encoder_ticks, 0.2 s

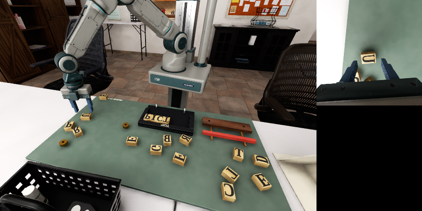R joints 30 49 2 88 -2 43 -54, 567 -272 70, 0 0 -100, -45 89 0, 58. Torso joints 495. Base. Camera 927 263 476, -75 -32 -57, -40 92 1
2385,2605,2070,3054,2024,2536,1439,58,495,0,0,2048

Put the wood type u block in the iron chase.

2386,2608,2070,3052,2025,2533,1439,58,495,0,0,2048
